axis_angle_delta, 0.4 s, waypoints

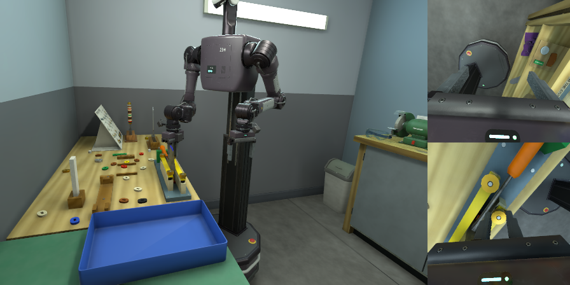R 388 -39 883, 0 0 -100, -99 -17 0, 26. L 222 241 911, 0 0 -100, 93 -36 0, 110. Base. Camera 1120 819 1252, -75 -62 -26, -65 76 5

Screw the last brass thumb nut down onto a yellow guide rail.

right position: -0.1 0.0 0.0; rotation: 0.00 0.00 -1.00 29.4; gripper: 3.8
left position: 0.0 0.0 0.0; rotation: 0.35 -0.47 -0.81 0.3
base: 0.0 0.0 0.0
